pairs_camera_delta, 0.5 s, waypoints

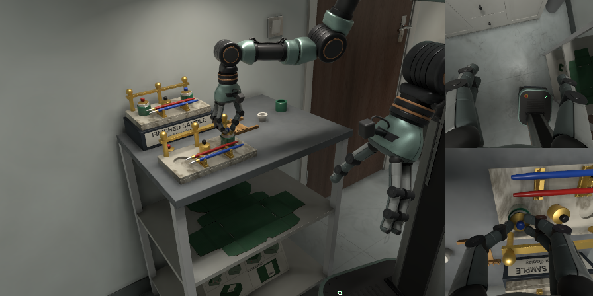R 18 -66 1096, 2 90 44, -85 25 -47, 16, tips 0 -17 145, 12 16 147, -12 17 147. L 240 85 588, -35 88 32, -29 -43 85, 126, tips 0 75 145, 12 -74 147, -12 -74 147. Base. Camera 534, -6 -88 -46

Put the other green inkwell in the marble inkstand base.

R: position x=+5 y=-42 z=+5 grip=+41 thumb thumb_x=+0 thumb_y=-21 thumb_z=+0 index index_x=+0 index_y=+21 index_z=+0 middle middle_x=+0 middle_y=+19 middle_z=+0 | L: position x=+0 y=+1 z=+0 | base forward=+0 left=+0 turn_left=+0.0
